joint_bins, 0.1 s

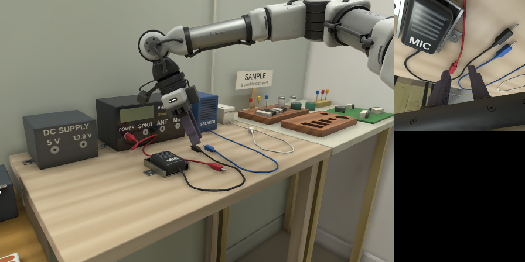R joints 47 107 -101 99 -72 102 8, 690 -47 71, -32 -28 -91, 66 -75 0, 31. Torso joints 616. Camera 237 387 277, 69 -66 -29, -69 -72 3

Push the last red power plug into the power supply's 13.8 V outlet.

136 128 128 131 138 123 154 71 128
